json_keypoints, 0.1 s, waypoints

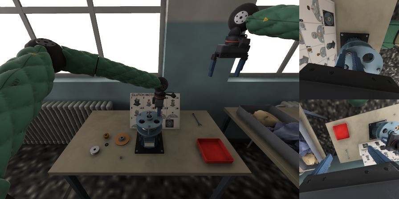R 663 -345 541, 0 0 -100, 0 100 0, 110. L 759 -66 239, 0 0 -100, -98 19 0, 20. Base. Head 0 30. Camera 154 -4 705, 86 0 -51, 0 -100 0
{"right": {"points": [663.2, -345.5, 661.1, 663.0, -410.4, 541.0, 663.0, -280.4, 541.1]}, "left": {"points": [759.0, -66.3, 359.3, 739.2, -62.5, 239.3, 778.7, -70.0, 239.3]}, "base": [0.0, 0.0, 0.000], "head": [0.001, 0.525]}

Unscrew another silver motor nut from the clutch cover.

{"right": {"points": [663.4, -345.4, 660.9, 663.3, -410.5, 540.9, 663.3, -280.5, 540.9]}, "left": {"points": [759.1, -66.1, 359.2, 739.8, -60.0, 239.2, 778.2, -71.8, 239.2]}, "base": [0.0, -0.2, 0.000], "head": [-0.016, 0.533]}
